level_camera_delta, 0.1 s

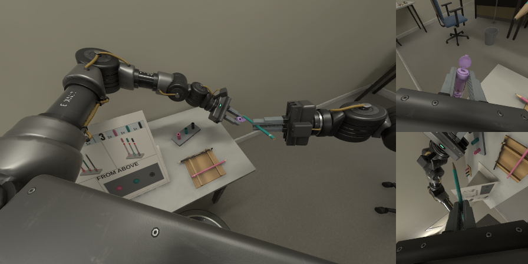R 171 286 253, -94 28 21, 18 89 -41, 7. L 173 411 393, 86 45 -22, -40 36 -84, 23. Base. Head 14 52. Camera 548, 0 78 62, 100 0 0

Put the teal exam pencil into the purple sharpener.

R527494526467514524493 L500500500500500500477 B500500500
